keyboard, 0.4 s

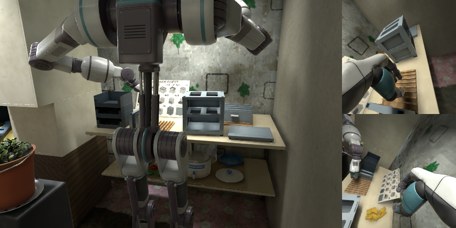R 221 -65 1616, 0 100 1, -84 0 54, 38, tips 22 29 153, 30 87 155, 6 87 154. L -153 363 1423, 1 100 2, -98 1 -21, 26, tips 21 -35 153, 30 -81 155, 6 -81 155. Base. Camera 1253, -1 27 96, 100 3 0

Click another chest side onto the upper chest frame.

L> a38 r23 w67 e19 x1
